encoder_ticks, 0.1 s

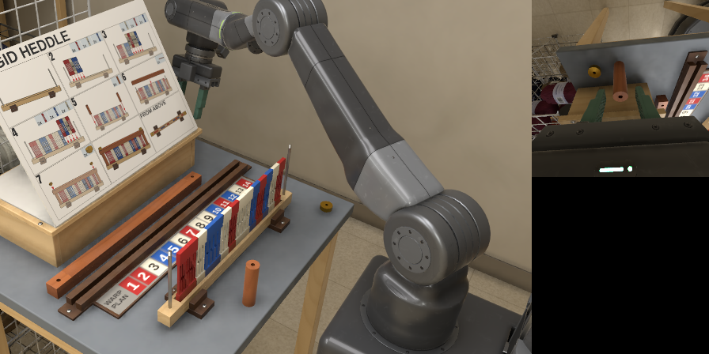R joints 22 70 28 16 89 -113, 716 -270 98, 0 31 -95, -100 1 0, 46. Torso joints 503. Base. Camera -11 744 801, 36 -73 -58, -86 -50 9
2303,2841,2369,2236,3062,760,46,503,0,0,2048

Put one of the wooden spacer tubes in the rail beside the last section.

2298,2847,2384,2236,3040,758,46,503,0,0,2048
